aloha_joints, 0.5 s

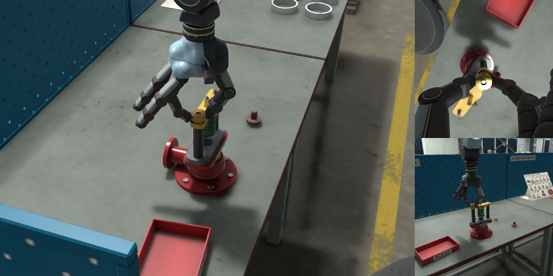R joints -47 55 -29 98 40 38 -39, 684 306 218, 0 0 -100, 82 57 0, 25, tips 0 -26 175, 30 119 162, 0 23 177, -30 120 161. Torso joints 753. Camera 277 1169 881, 32 -73 -61, -91 -42 1
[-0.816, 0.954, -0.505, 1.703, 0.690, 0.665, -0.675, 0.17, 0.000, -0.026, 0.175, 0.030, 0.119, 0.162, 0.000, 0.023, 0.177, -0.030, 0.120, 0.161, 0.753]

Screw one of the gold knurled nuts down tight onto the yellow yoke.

[-0.870, 0.981, -0.584, 1.702, 0.784, 0.703, -0.368, 0.07, 0.000, 0.002, 0.163, 0.030, 0.105, 0.172, 0.000, -0.017, 0.157, -0.030, 0.105, 0.172, 0.753]
